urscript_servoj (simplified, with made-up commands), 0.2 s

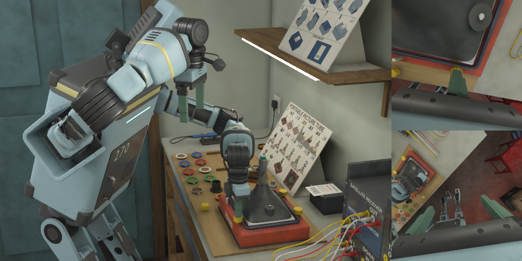R joints 148 37 -84 96 -56 112 -113, 400 -182 526, 0 0 -100, 0 -100 0, 110. L joints 88 22 -82 96 -112 91 105, 463 64 98, 1 0 -100, 53 -85 0, 0. Torso joints 452. Base. Camera 844 -1352 926, -33 88 -34, 94 34 -2
right: servoj([2.5762, 0.6491, -1.4746, 1.6788, -0.9732, 1.9612, -1.9643])
right: rq_move(0)
left: servoj([1.5380, 0.3815, -1.4318, 1.6777, -1.9473, 1.5921, 1.8257])
left: rq_move(255)
set_torso([0.452])
set_base([0.000, 0.000, 0.0000])

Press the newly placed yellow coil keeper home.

right: servoj([2.5827, 0.6475, -1.4718, 1.6762, -0.9705, 1.9650, -1.9626])
left: servoj([1.5393, 0.3854, -1.4323, 1.6878, -1.9451, 1.5970, 1.8321])
set_torso([0.451])
